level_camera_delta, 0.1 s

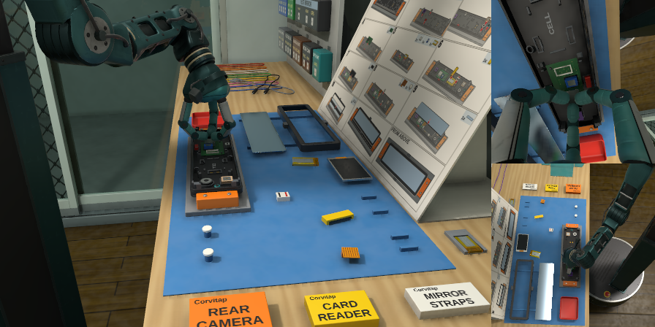R -85 329 864, 0 100 -1, -79 0 61, 10, tips 0 -15 137, 10 6 137, -11 7 137. Base. Camera 370, -1 41 91, 100 2 0

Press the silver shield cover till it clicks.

R501501499500505500490t500505500i495497500m505497500 B500500500
